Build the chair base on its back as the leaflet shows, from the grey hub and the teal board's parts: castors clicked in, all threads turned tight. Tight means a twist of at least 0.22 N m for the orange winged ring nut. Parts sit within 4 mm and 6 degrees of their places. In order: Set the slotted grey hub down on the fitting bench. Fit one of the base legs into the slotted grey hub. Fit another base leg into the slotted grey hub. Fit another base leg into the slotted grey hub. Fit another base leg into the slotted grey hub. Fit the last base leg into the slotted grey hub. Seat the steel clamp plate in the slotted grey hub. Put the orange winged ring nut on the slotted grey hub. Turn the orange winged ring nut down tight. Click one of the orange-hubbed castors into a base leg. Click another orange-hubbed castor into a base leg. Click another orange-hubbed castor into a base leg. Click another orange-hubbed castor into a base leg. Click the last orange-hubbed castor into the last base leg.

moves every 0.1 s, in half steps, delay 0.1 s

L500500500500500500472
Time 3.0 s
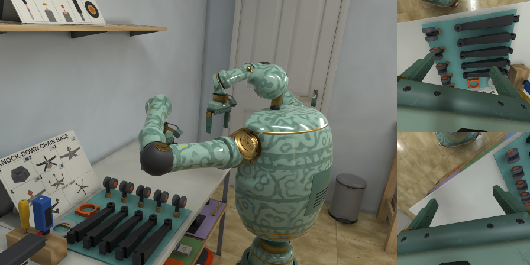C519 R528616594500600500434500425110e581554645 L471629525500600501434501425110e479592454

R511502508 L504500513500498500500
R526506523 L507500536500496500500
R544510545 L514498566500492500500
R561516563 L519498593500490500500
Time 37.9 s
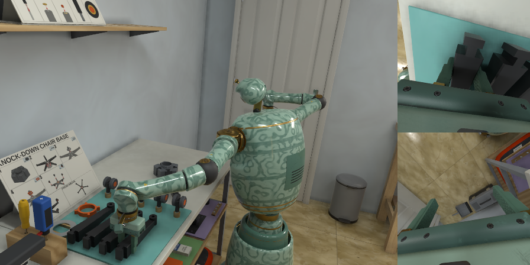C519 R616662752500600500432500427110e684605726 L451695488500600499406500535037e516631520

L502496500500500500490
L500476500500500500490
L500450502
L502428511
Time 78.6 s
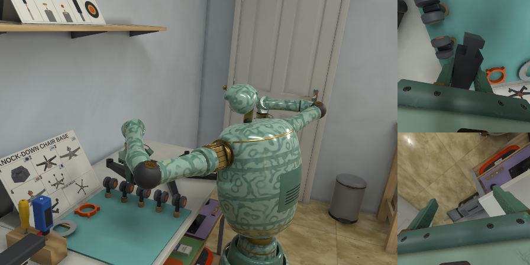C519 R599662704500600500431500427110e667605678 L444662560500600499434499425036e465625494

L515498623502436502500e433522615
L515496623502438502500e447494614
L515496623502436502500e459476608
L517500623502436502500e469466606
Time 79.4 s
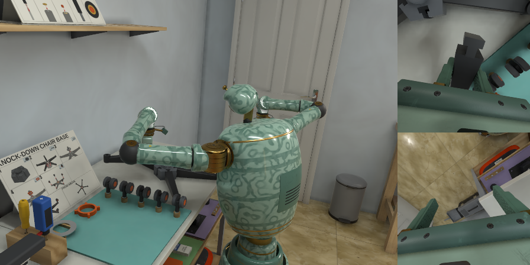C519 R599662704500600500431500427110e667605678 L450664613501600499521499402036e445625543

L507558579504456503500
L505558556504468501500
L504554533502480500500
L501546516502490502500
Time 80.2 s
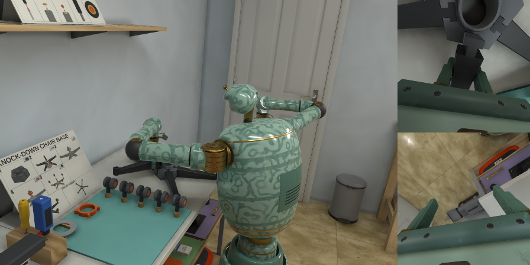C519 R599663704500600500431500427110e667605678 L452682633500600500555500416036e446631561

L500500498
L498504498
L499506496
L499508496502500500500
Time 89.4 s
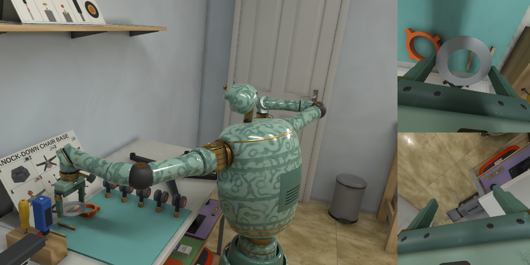C519 R599662704500600500431500427110e667605678 L393677524499600500465499406104e461629499

L562446600
L564452602
L567458605
L569466605
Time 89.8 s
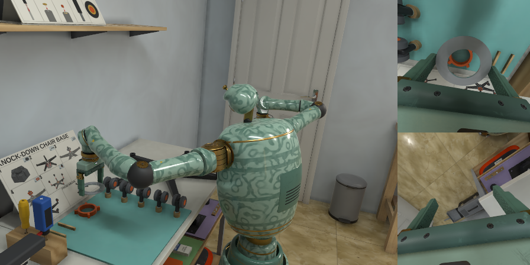C519 R599662704500600500431500427110e667605678 L406667544499600500465499406104e461627498

L569474607e475492534
L568482609e474494542
L570488609502498500500e470496551
L572498610
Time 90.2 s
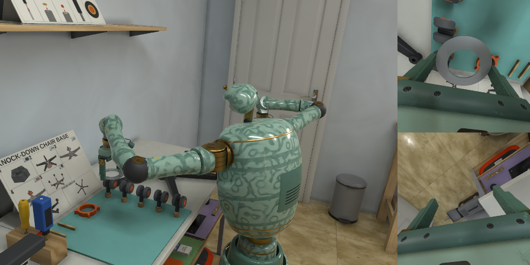C519 R599662704500600500431500427110e667605678 L421662567499600500465499406104e456626505

L570498609
L570500609
L572502610
L570508609
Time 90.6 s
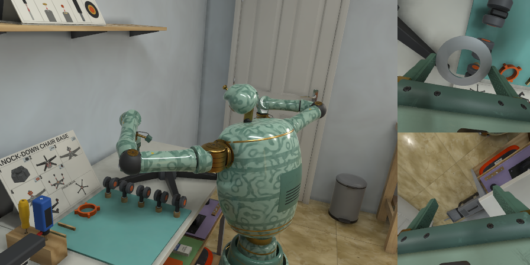C519 R599662704500600500431500427110e667605678 L435662590499600500466499406104e449626519

L571514607
L569520607
L569524607
L569530605
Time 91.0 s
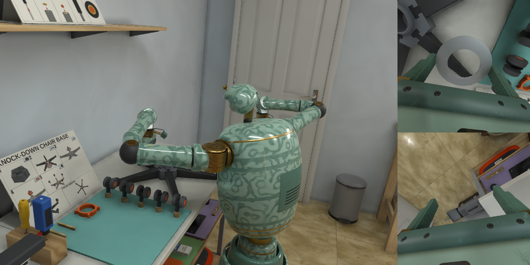C519 R599662704500600500431500427110e667605678 L450666613500600499466499406104e445625540

L568534601e508522605
L563536594e515528599
L557534584
L545530570
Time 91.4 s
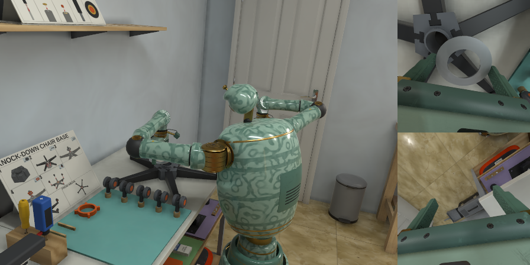C519 R599662704500600500431500427110e667605678 L463673634500600499466499406104e446628562

L536528554
L524528535
L512526521
L505516507
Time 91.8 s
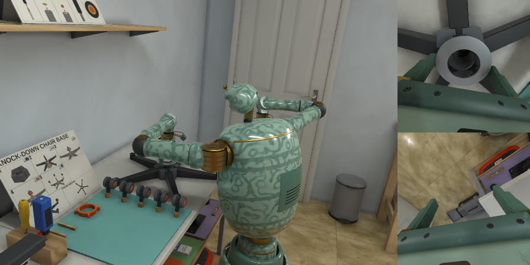C519 R599663704500600500431500427110e667605678 L470679644500600499466499406104e450632575

L502504500
hold
hold
L502506500
L504512501
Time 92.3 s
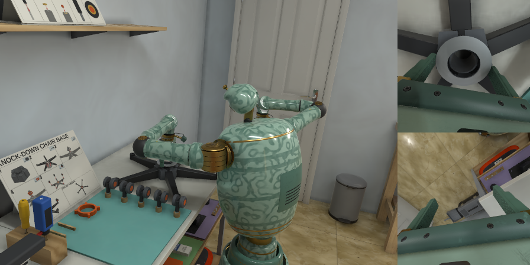C519 R599663704500600500431500427110e667605678 L470681645500600500466500406104e450633576

L502516500
L502516500
L500516498
L500514498
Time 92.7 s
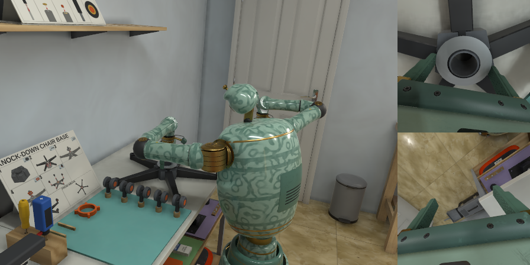C519 R599663704500600500431500427110e667605678 L471684645500600500466500406104e451635576

L500508500
hold
hold
L500502498500500502510
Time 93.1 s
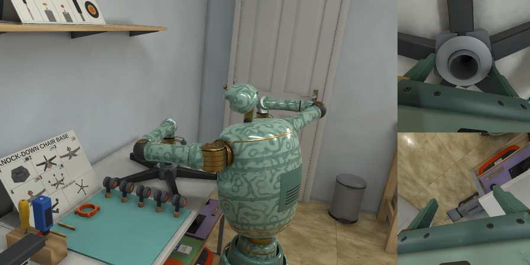C519 R599662704500600500431500427110e667605678 L470686645500600500466500406104e451637576

hold
hold
L502502500498500500500
L500490500
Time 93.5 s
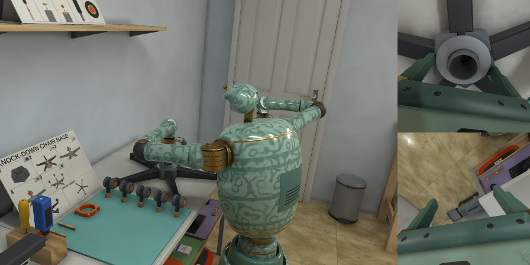C519 R599663704500600500431500427110e667605678 L470686645500600501466501406110e451637575

L500470500e499486504
L494448491500508500500
L481432472500524500500
L465436450498542500500
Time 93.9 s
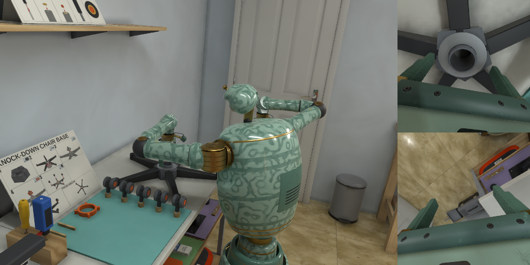C519 R599663704500600500431500427110e667605678 L469678644500600500461500408110e450634575

L452452434498558500500
L445470424498568500500
L444484420498572500500e485522422
L442494420498572500500
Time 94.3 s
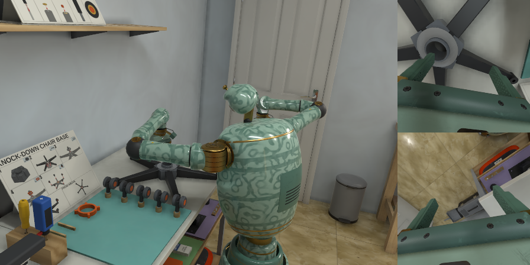C519 R599663704500600500431500427110e667605678 L459669630500600500426500433110e446630562

L442498420498570500500
L442500420498570500500
L442500420498572500500
L442500420498572500500
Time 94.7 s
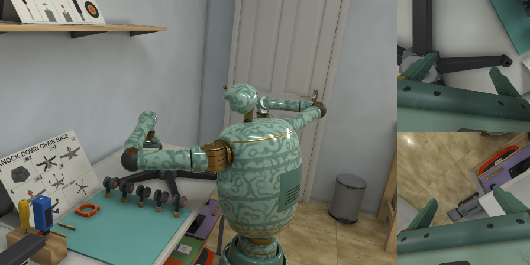C519 R599663704500600500431500427110e667605678 L447669613500600501402500479110e445635545

L444500420498570500500e509502424
L444502420498570500500e512498429
L444500420498570500500
L442500420500570500500
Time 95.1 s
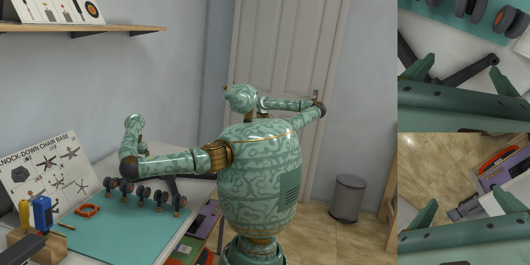C519 R599662704500600500431500427110e667605678 L435669596500600501405500531110e447637530

L444500422500570500500e517498442
L444500422498570500500
L444498422500570500500
L444500422500570500500
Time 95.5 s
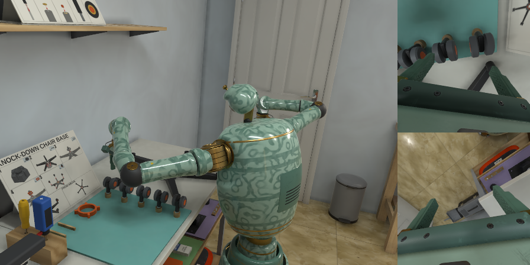C519 R599663704500600500431500427110e667605678 L423669579501600501433500574110e451637518

L442500420500572502500
L444504422500572502500
L444510422500570500500
L445522424498568500500e511522488
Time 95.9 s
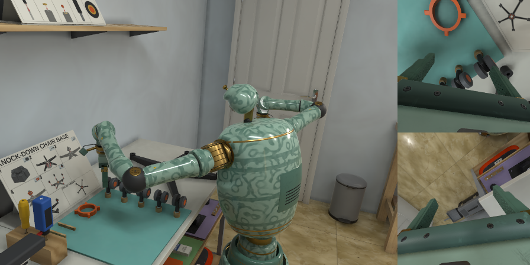C519 R599662704500600500431500427110e667605678 L411669562500600501480499598110e454638510

L449538429498566500500e509534496
L457552439500556500500e511540498
L466556453500542502500e510540500
L479554470500528502500e509540504
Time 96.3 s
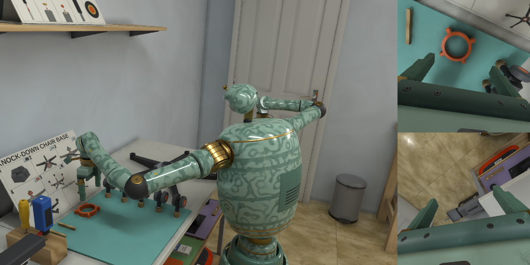C519 R599662704500600500431500427110e667605678 L400678548501600501524499597110e456644508

L491546486500514502500
L497532495
L500514498498502500500
hold
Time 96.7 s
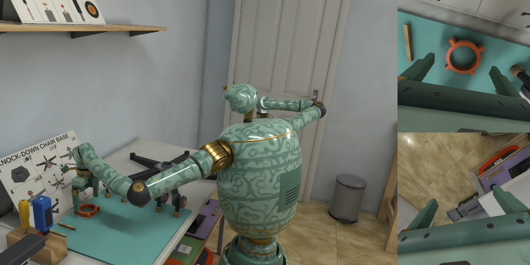C519 R599662704500600500431500427110e667605678 L398686545500600501533499594110e458651509

hold
hold
L502520498500500502500
L502538498
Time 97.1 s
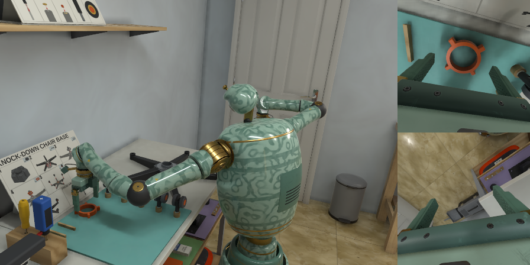C519 R599662704500600500431500427110e667605678 L398687545501600500534500594110e458651509

L502544498500502502500
L500536498
L500522500
hold
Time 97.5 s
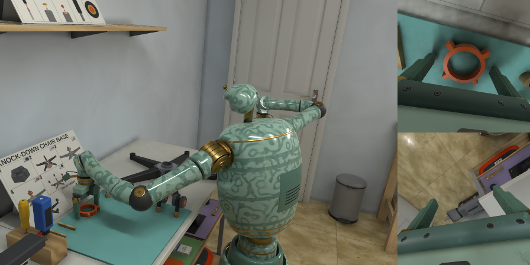C519 R599663704500600500431500427110e667605678 L398695544500600500535500594110e460656509

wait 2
L502498498500500500460
L502498498500500500460
L500500500500500500460
L500500500
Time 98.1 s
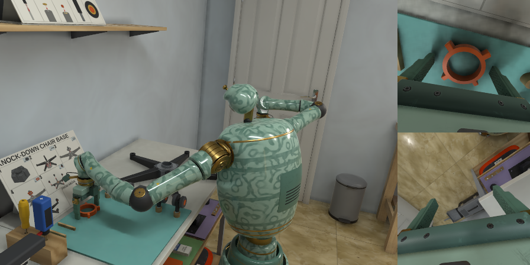C519 R599662704500600500431500427110e667605678 L398696544499600500534500594110e460656509

hold
L500498500500500500460
L500498500500500500490
L500498500500500500490
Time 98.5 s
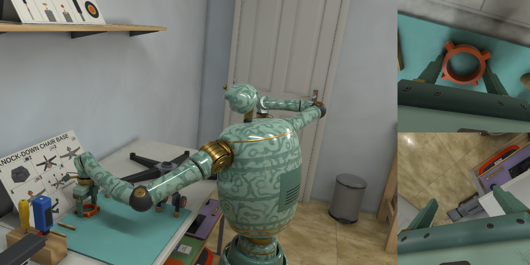C519 R599662704500600500431500427110e667605678 L398696544500600500534500594075e460656509

L500488498502500500490
L500468498
L505444505500496500500
L513426517500488500500
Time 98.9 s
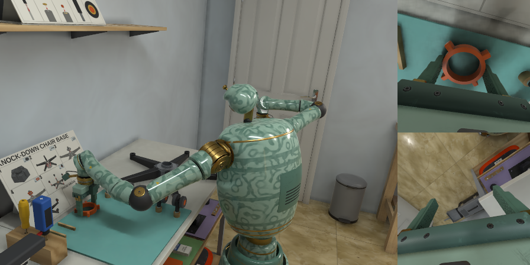C519 R599662704500600500431500427110e667605678 L398693544499600500535500594075e460655509

L522416533500474500500
L535412550500460500500
L548424566500446500500
L558446579502436500500
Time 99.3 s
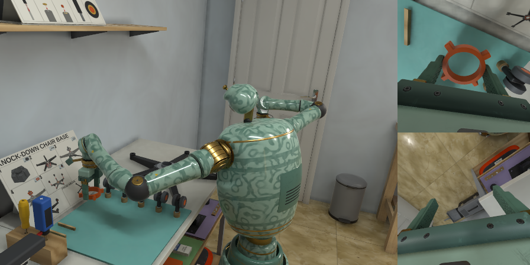C519 R599662704500600500431500427110e667605678 L403676551499600500517501599075e457643507

L563468586502432498500
L564484588502430498500
L566494590502430500500
L566498590500430500500
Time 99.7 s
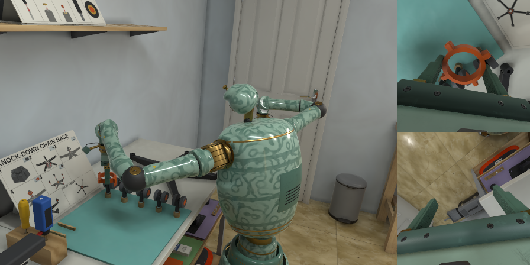C519 R599663704500600500431500427110e667605678 L416668568499600500469500595075e453638512

L566498590500430498500
L564498590502430500500
L566500588502430500500
L566500588502430500500
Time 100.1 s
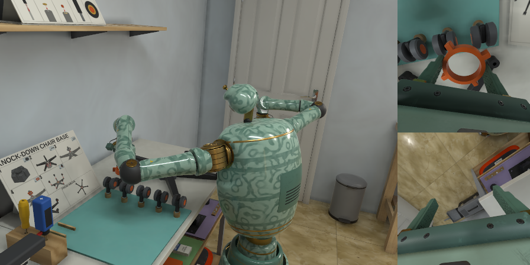C519 R599663704500600500431500427110e667605678 L429668587499600499425500567075e449636522

L564498588502430500500e484492572
L564498588502432500500
L564498588502430500500
L562498588502430500500
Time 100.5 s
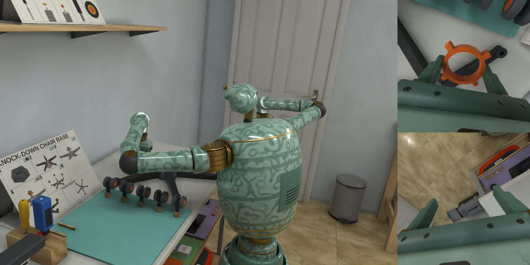C519 R599662704500600500431500427110e667605678 L443668606500600499402500521075e445633537

L564500588502430500500
L564502588502430500500
L564506588502432500500e511482588
L563512586502432500500e517490589
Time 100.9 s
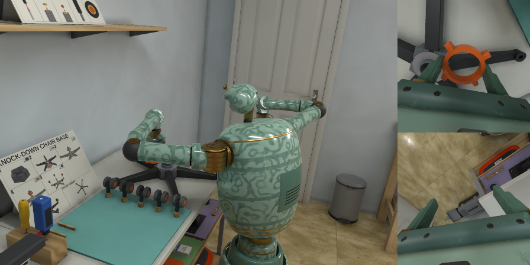C519 R599663704500600500431500427110e667605678 L456668625500600499405499469075e445627555

L556522576502438500500
L547534564504448501500
L532540545504464501500
L517538526502480500500
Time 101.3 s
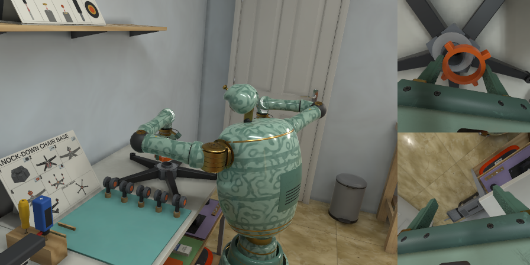C519 R599663704500600500431500427110e667605678 L468673641500600499428499431075e449626572

L508526510
L504512503502498500500
hold
hold
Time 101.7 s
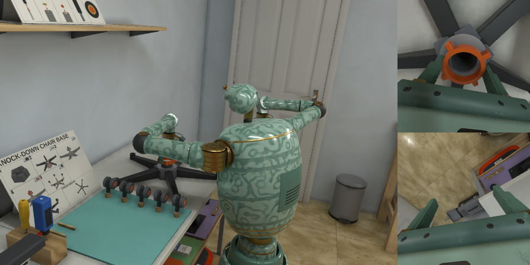C519 R599663704500600500431500427110e667605678 L471679645500600500434500424075e450629576

hold
L500504500
L500508500500500498500
L500510500
L500510500
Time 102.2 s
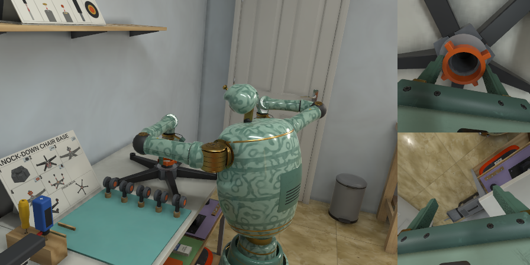C519 R599663704500600500431500427110e667605678 L471680645500600500435500424075e450630576

L500510500
L500510498
L500510498
L500510500
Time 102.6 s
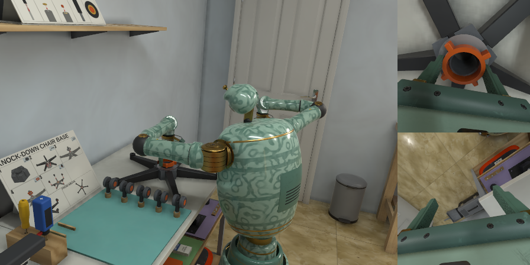C519 R599663704500600500431500427110e667605678 L471683645501600500435501424075e450631576

L500498498
hold
hold
hold
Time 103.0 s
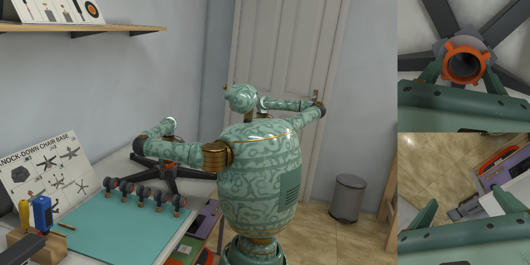C519 R599663704500600500431500427110e667605678 L471683645501600501435502424075e450632575

hold
hold
L500498500500548500500
L500498500498596500500
L500498498498614500500
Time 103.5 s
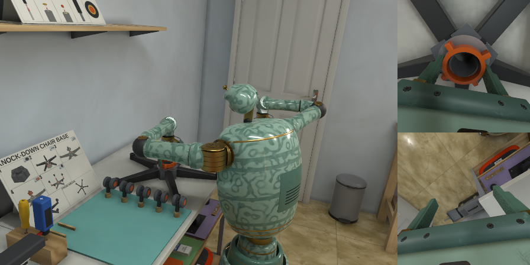C519 R599663704500600500431500427110e667605678 L471683645501600501419502442075e450633575

L500498500500614500500e507534505
L500498500500616500500
L500498500500616500500
L500498500500616500500e511534508
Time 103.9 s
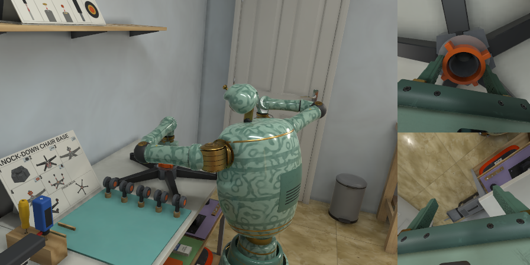C519 R599662704500600500431500427110e667605678 L471683645501600500403501524075e451640576

L500498500498616500500
L500498500500616500500
L500498500500616500500
L502498500498616500500
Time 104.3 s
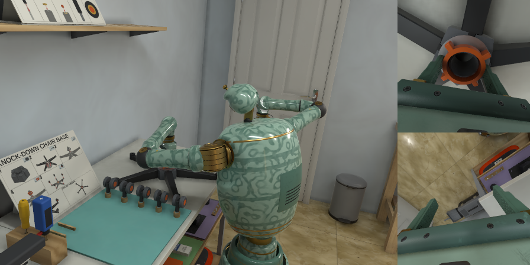C519 R599663704500600500431500427110e667605678 L470683645500600499455501589075e454647577

L502498500498616500500e505510505
L502498498498616500500e500498502
L502498498498616500500e498494502
L502498498498616500500e498496502
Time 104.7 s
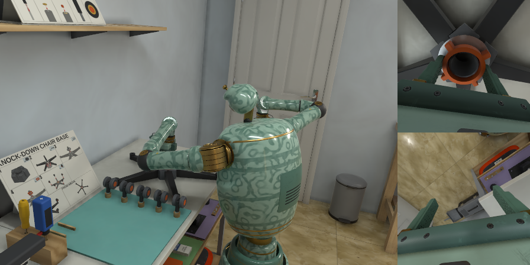C519 R599663704500600500431500427110e667605678 L470684645499600500539500592075e455650578

L502498500498616500500e500496502
L502498500498616500500e502500502
L502498500498616500500e502500502
L502498498498616500500e500498500
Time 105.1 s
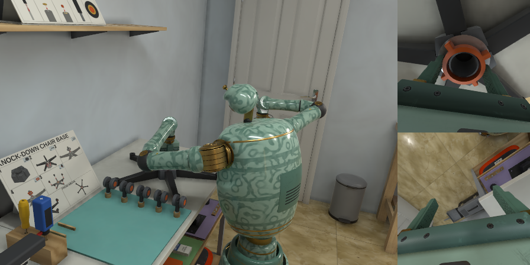C519 R599662704500600500431500427110e667605678 L470684645499600501595500530075e455650578

L502498498498616502500e498496500
L502496498498616500500
L502496498498616500500
L502496498500616500500
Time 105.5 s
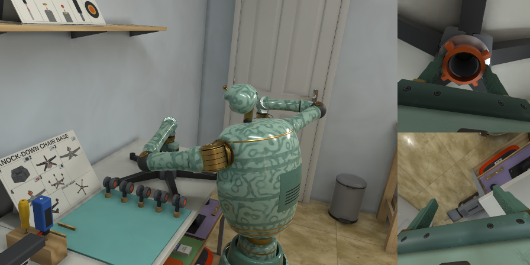C519 R599663704500600500431500427110e667605678 L471684645500600501585501447075e455651578

L502496500500608500500
L502496500500568500500
hold
L502496498500504500500
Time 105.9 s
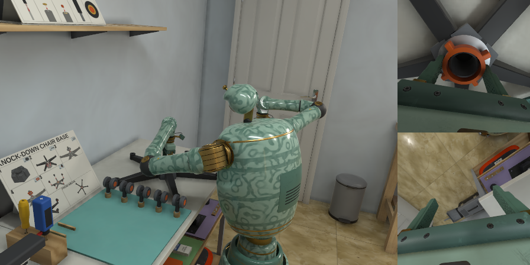C519 R599663704500600500431500427110e667605678 L471684645500600501538501408075e458657579

hold
L500498498
hold
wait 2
L502498500500498500535
